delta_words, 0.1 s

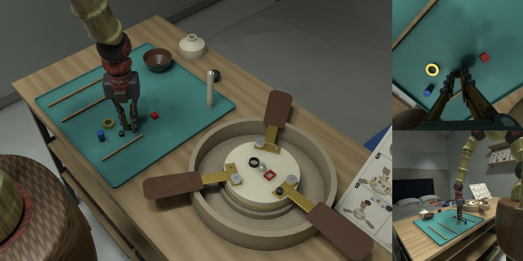R -205 840 789, 0 100 0, 100 0 7, 14. Base. Camera 868, -1 74 67, 100 1 0

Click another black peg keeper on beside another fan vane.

R right 14 up 33 near 4 tipaway 0 close 14 B500500500
